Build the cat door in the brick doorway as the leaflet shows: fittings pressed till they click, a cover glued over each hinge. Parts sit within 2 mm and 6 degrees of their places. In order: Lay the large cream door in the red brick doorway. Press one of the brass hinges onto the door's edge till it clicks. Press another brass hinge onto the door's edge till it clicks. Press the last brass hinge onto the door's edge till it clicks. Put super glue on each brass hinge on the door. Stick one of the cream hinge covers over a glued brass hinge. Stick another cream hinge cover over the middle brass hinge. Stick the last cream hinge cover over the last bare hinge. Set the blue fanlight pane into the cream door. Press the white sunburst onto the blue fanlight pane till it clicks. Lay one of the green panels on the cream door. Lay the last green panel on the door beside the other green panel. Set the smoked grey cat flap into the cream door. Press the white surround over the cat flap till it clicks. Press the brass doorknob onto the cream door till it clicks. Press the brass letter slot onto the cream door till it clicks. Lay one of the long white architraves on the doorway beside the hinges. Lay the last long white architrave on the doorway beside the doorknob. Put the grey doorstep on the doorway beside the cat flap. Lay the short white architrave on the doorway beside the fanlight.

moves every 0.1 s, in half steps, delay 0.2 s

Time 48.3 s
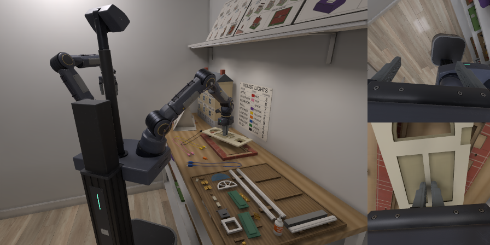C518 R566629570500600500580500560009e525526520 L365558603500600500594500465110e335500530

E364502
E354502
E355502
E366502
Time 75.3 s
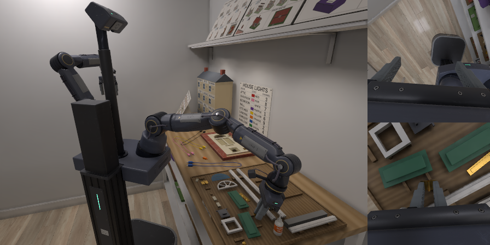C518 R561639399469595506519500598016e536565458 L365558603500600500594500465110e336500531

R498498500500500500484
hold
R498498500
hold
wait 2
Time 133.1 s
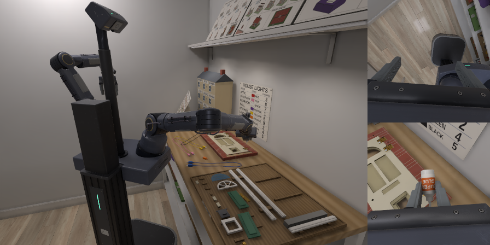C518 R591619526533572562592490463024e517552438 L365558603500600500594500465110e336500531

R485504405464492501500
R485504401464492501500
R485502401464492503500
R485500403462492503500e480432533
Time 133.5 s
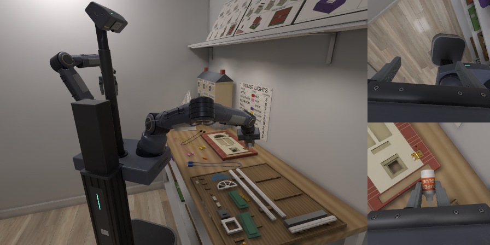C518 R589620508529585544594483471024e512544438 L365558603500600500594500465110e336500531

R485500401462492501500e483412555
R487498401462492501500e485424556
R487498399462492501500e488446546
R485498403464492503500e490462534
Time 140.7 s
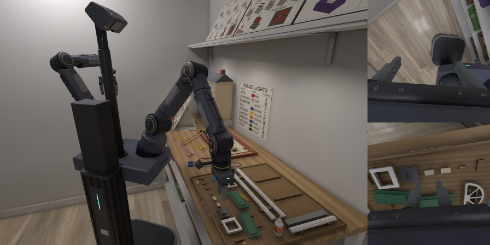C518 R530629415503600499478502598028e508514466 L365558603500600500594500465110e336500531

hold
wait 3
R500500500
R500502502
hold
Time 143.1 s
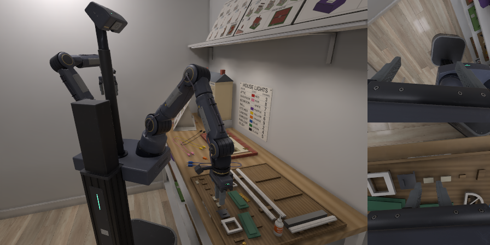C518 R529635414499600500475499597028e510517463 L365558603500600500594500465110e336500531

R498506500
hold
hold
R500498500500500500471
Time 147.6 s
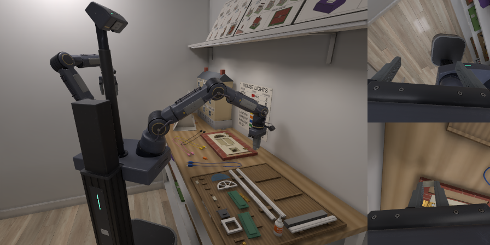C518 R601631522499600500423499437021e535536499 L365558603500600500594500465110e336500531

R465496589500464500500
R465498585500464500500
R465498587500462500500
R465498587500462500500
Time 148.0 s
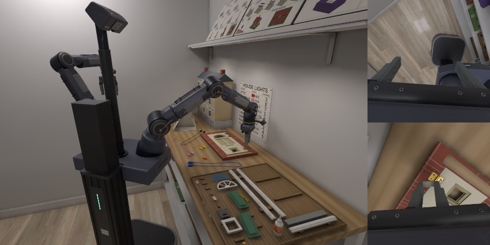C518 R594631542499600500443499418021e534535506 L365558603500600500594500465110e336500531

R465498587500462500500e499514534
R465498585500464500500
R465498587502464500500
R465496589502462500500
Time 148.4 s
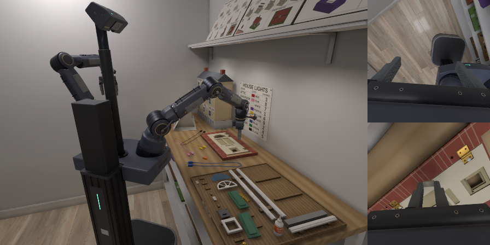C518 R586631561499600499470499405021e533536515 L365559603500600500594500465110e335500531

R467498585500462500500
R465500587500462500500
R465502587500464500500
R469506583500466500500
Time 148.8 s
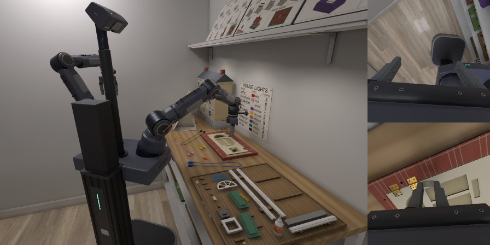C518 R578631583499600500501500400021e532542528 L365558603500600500594500465110e335500531

R474514564500472500500
R480520547502480500500
R489516524502490498500
R497512506
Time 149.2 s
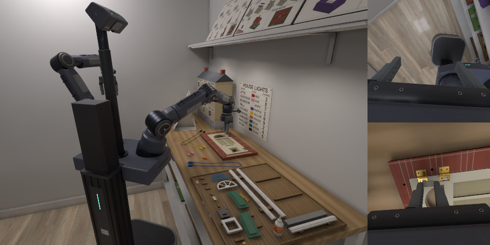C518 R573633597499600499521499402021e530548537 L365559603500600500594500465110e335500531

R500506498500500500500
hold
hold
hold
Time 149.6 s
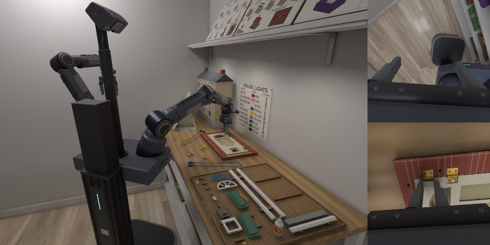C518 R572636599500600499524499403021e530551539 L365558603500600500594500465110e335500530

hold
R497496496
hold
hold
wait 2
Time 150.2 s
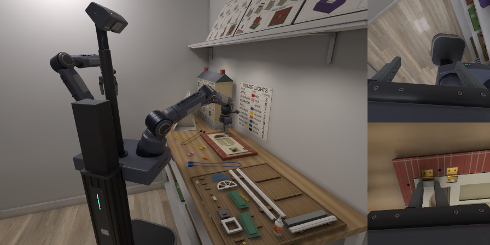C518 R572636599499600499524499403021e530550539 L365558603500600500594500465110e335500530

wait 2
R498502498500498500500
R498506498
R498508498
R498508498
R498508498
R498506498
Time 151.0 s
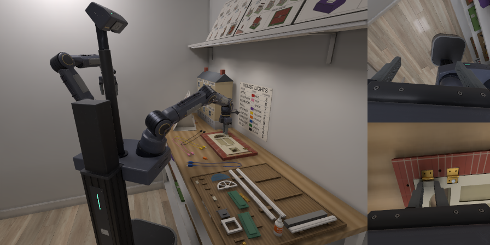C518 R572637599499600499525499403021e530551539 L365558603500600500594500465110e335500530

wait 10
R498500498
hold
R498498498502500500510
R498498498502500500507
R498498498500500500500
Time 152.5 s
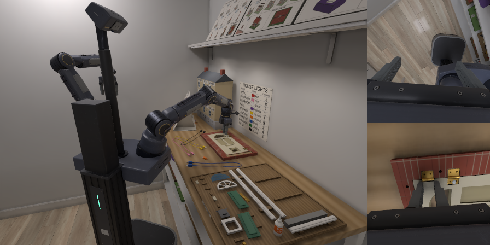C518 R572638599500600499525499403021e530552539 L365559603500600500594500465110e335500531

hold
hold
hold
hold
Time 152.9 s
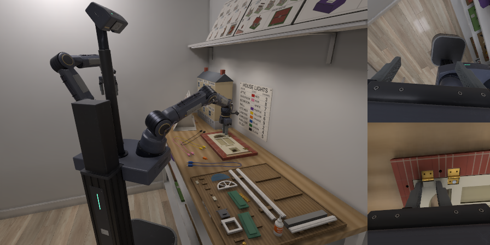C518 R572638599500600500525500403028e530551539 L365558603500600500594500465110e335500531

hold
R500478498
R500456498
R498430498
R498414498500500500503
R498416498e492472489
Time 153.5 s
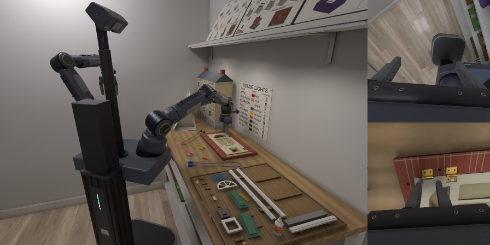C518 R572633599500600500525500403028e530549538 L365558603500600500594500465110e335500530

R493430493
R480462474
R464486458
R447496438
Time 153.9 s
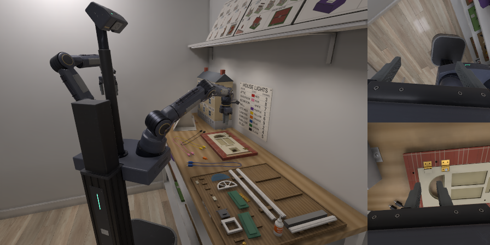C518 R571615598500600500525500403031e527539534 L365558603500600500594500465110e335500531

R435498424
R431498418
R429498419
R429498419
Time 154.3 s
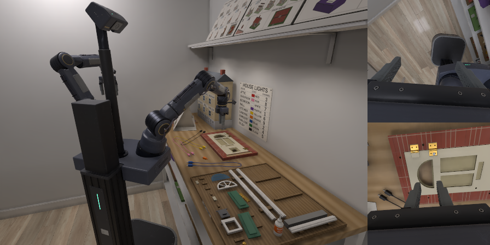C518 R559615584500600500525500403031e522523519 L365558603500600500594500465110e335500531

R429498419
R429498419
R428498417
R428500417
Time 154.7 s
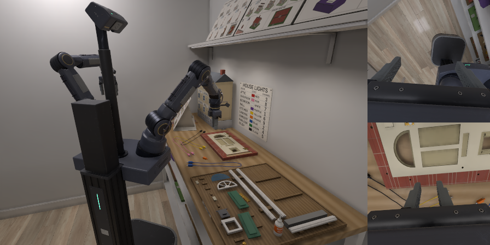C518 R544615566500600500525500403031e513511506 L365559603500600500594500465110e335500531

R428500417
R431498418
R432498416
R446498412
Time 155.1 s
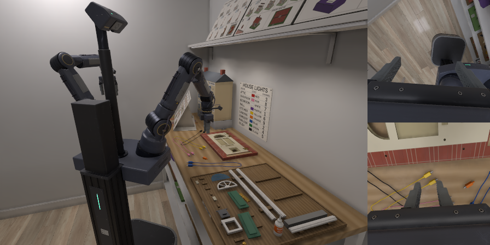C518 R530615551500600500525500403031e504505497 L365558603500600500594500465110e336500531

R462498408
R473500401
R484500395
R490498394
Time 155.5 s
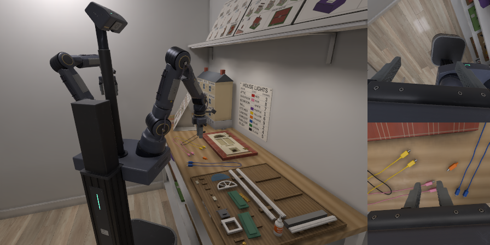C518 R517615528500600500525500403031e485498484 L365558603500600500594500465110e336500531

R490498394e430490489
R490500394
R490500394
R490500392
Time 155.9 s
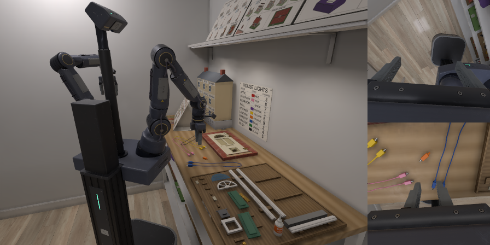C518 R515615505500600500525500403031e470496481 L365559603500600500594500465110e336500531

R490500392
R489498390
R491500390
R492512396500500500500
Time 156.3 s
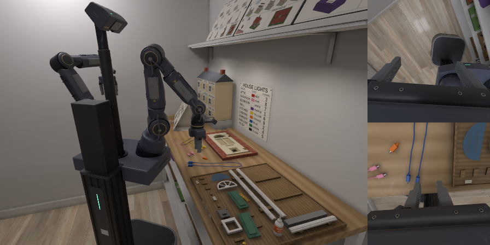C518 R513615485500600501525501403031e464495481 L365558603500600500594500465110e336500531

R493526402
R496536428
R498542454e593510520
R500542468e612516538
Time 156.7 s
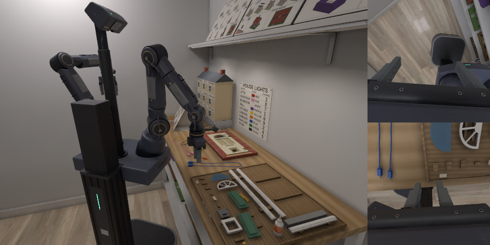C518 R510618461500600502525502403031e472496481 L365558603500600500594500465110e336500531

R499540476e617526543
R500540486e600532535
R501532492e569528519
R500516498
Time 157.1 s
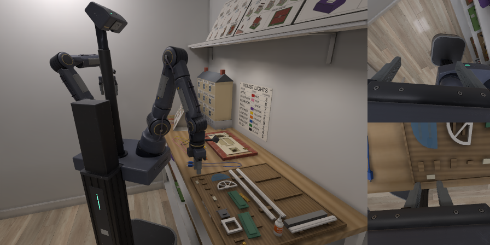C518 R510627455500600501525501403031e491499487 L365558603500600500594500465110e336500531

hold
hold
R500498500498500500500
hold
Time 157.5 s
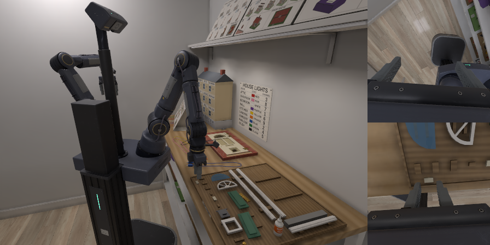C518 R510631454500600501525501403031e501503490 L365558603500600500594500465110e335500531

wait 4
R500500500
hold
hold
R500500500
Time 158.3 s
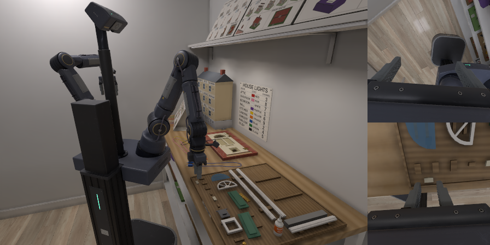C518 R510631455500600500525500403031e500503490 L365558603500600500594500465110e336500531

hold
hold
R498500500
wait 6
R500506500
R500514500
R500524498
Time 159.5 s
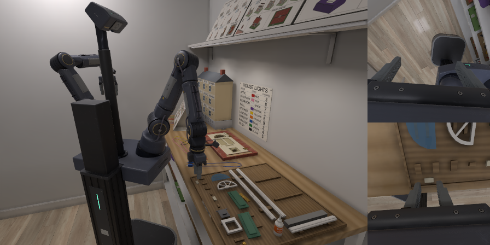C518 R510631455500600500525500403031e500503490 L365558603500600500594500465110e336500531

R502532498
R500530500502502500500
R498522500
R498512498
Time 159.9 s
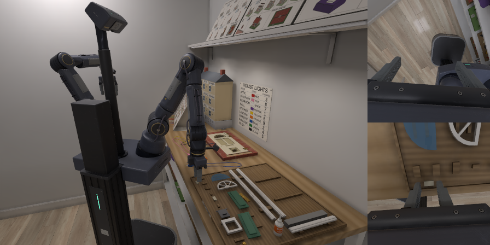C518 R510636455500600500525500403031e508508489 L365558603500600500594500465110e336500531

R500504500
hold
R500500500
R500500498500500500469
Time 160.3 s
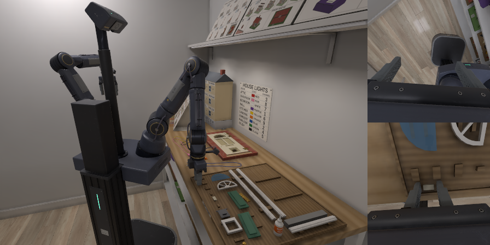C518 R510640455500600501524501403031e512510488 L365558603500600500594500465110e336500531

hold
hold
hold
hold
hold
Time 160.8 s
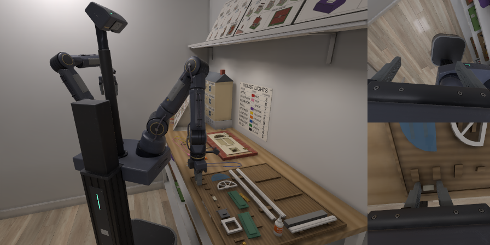C518 R510640454500600501524501403030e512510488 L365558603500600500594500465110e336500531

hold
hold
R500488500
R500474500
R498462500
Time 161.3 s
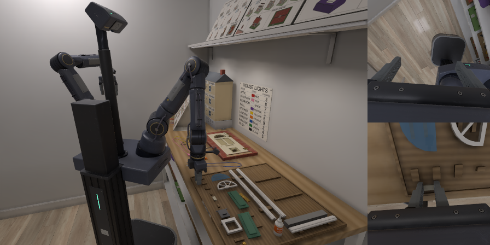C518 R510639454500600501524501403021e511510488 L365558603500600500594500465110e336500531

R498458502500498500500
R501470510500494500500
R506486517500488500500
R516494532500478500500
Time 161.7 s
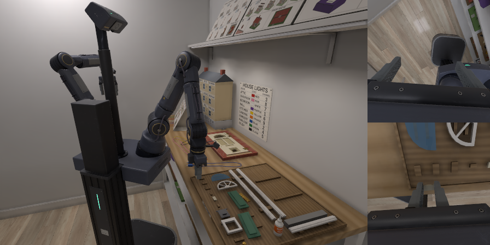C518 R511632455500600500525500403021e502504490 L365558603500600500594500465110e335500531

R524498543500470500500
R525498551500464500500
R525498555500464498500
R525500555500462500500
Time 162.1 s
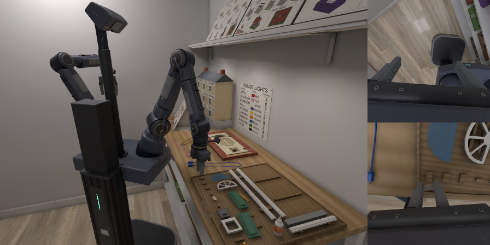C518 R514631463500600500543500410021e496501490 L365558603500600500594500465110e335500531

R525500555502462500500
R527498555502462500500
R528498557500462500500
R525498555500464500500
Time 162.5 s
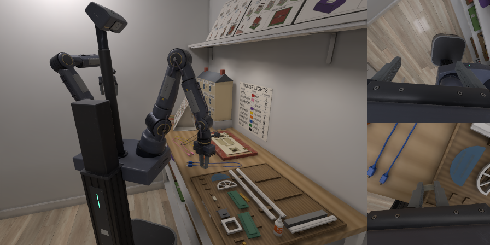C518 R520631475500600500567500426021e493500489 L365558603500600500594500465110e335500531

R525498553502464500500
R525500553502462500500
R525500555500462500500
R527498555500464498500
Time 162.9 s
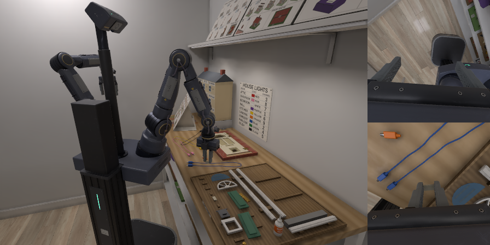C518 R526630487499600500585501448021e494500491 L365558603500600500594500465110e336500531

R525498553500462500500
R525498553502462500500
R525500553502464500500e514506532
R525500555500464500500e515508534
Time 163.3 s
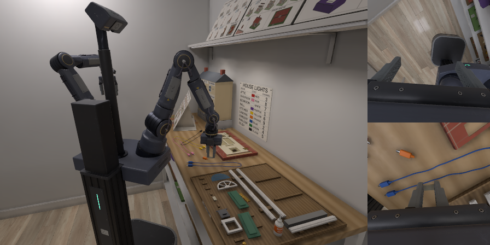C518 R532630499499600500597501475021e497501496 L365558603500600500594500465110e336500531

R527498555500462500500
R527498553500462500500
R525500551502464498500
R525500553502464498500
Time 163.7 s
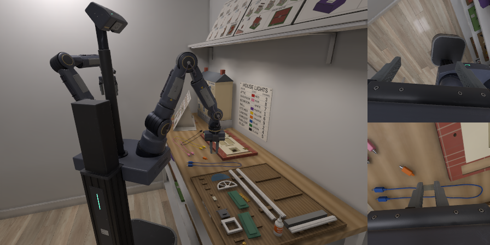C518 R539630513499600499600501507021e502504504 L365558603500600500594500465110e336500531

R525498553500464500500
R525498553500462500500
R525498553500462500500
R525500553502462500500
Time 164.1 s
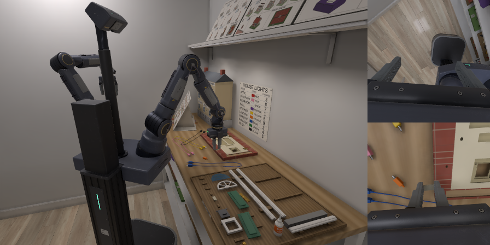C518 R545630525500600499594500535021e505506509 L365558603500600500594500465110e336500531

R527500555502464500500
R527498553500464500500
R525498553500462500500
R525498553502462498500
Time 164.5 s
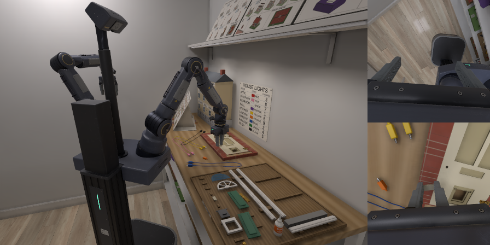C518 R551631538499600499580501560021e509510515 L365559603500600500594500465110e336500531

R525498553502462498500
R525498553500462500500
R525500553500464500500
R527498553500464500500
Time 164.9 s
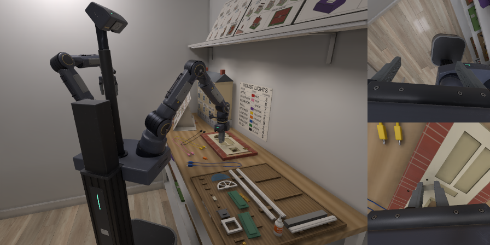C518 R556630548500600500562500578021e512513518 L365559603500600500594500465110e336500531

R525498553500464500500e514524530
R525498551502464498500
R525498553502462498500
R527498553500462500500
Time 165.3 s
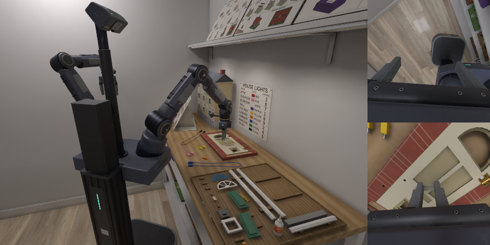C518 R562631560500600499538501592021e516519524 L365558603500600500594500465110e335500531

R525498555500462500500
R525500553500464500500
R525500551500464500500
R525502553502464500500
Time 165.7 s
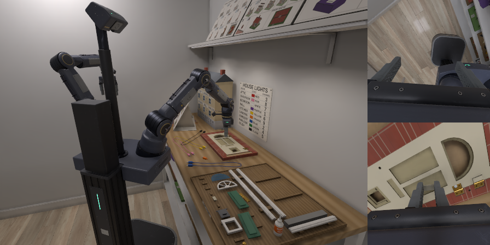C518 R569631574500600499506501600021e521528531 L365559603500600500594500465110e335500531

R523506549502466498500
R519514540500470498500
R514520528500480500500
R506518513502490500500
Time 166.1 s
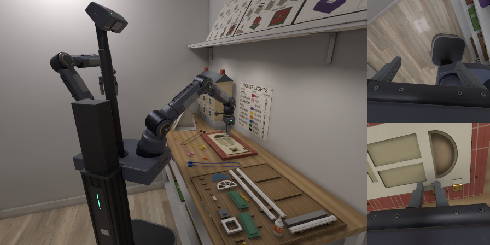C518 R574632584500600499483501598021e523535535 L365558603500600500594500465110e335500531

R501512504
hold
hold
hold
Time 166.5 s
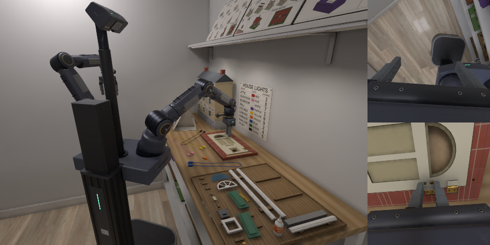C518 R575636587500600500476500597021e525540538 L365558603500600500594500465110e335500530

hold
hold
R498498498
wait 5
R498502498
R498506498498500500500
R498508498
R498508500
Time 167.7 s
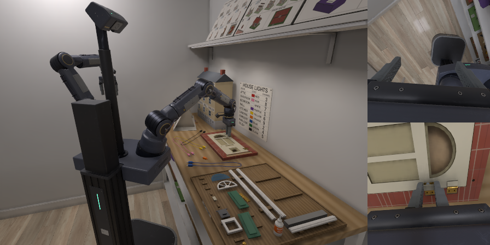C518 R575636587500600500476500597021e525540538 L365558603500600500594500465110e335500531

R498506498
R500504498
R500502498
hold
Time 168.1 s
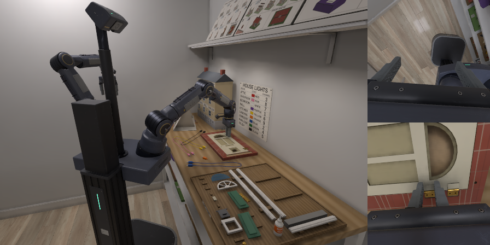C518 R575638587500600499476501597021e526542539 L365558603500600500594500465110e335500531

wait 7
R500500498
R500498498500500502510
R500498498500500502507
hold
hold
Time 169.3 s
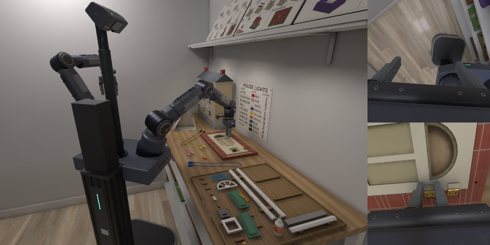C518 R575638587499600499476501597022e526542539 L365559603500600500594500465110e335500531

hold
hold
hold
hold
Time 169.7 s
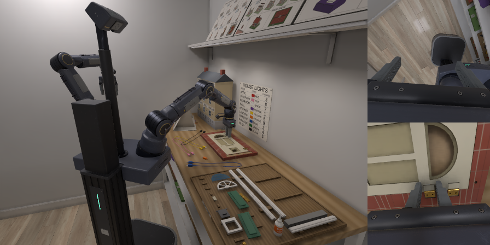C518 R575638587499600499476501597028e526542539 L365558603500600500594500465110e335500531

R498490498
R498480498500500498503
R498470500
R498464498
R494474489502506500500
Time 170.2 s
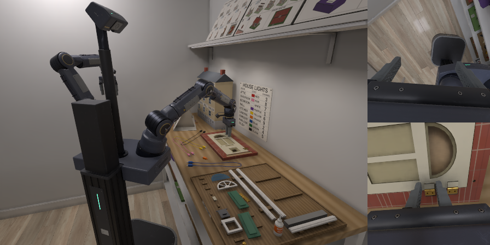C518 R575635587500600499476501597028e526541539 L365558603500600500594500465110e335500531

R491488475502512502500
R486494455500522500500
R482496442500532500500
R479496434500536500500
